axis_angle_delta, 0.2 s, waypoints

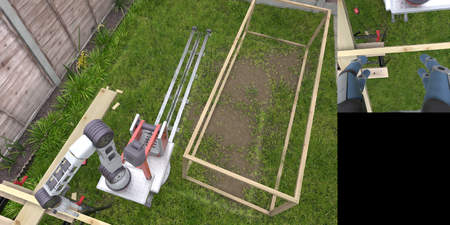R 576 -132 1065, -1 1 -100, 5 100 1, 117, tips 18 -67 147, 18 66 147, -18 66 147, -18 -66 147. Base. Camera 626 519 2438, -49 -19 -85, -31 95 -4

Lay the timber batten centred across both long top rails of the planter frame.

position: 0.2 -3.2 -1.6; rotation: 0.00 0.00 -1.00 8.0; gripper: 10.1; thumb: 0.0 0.9 0.0; index: 0.0 -1.0 0.0; middle: 0.0 -1.0 0.0; ring: 0.0 1.0 0.0
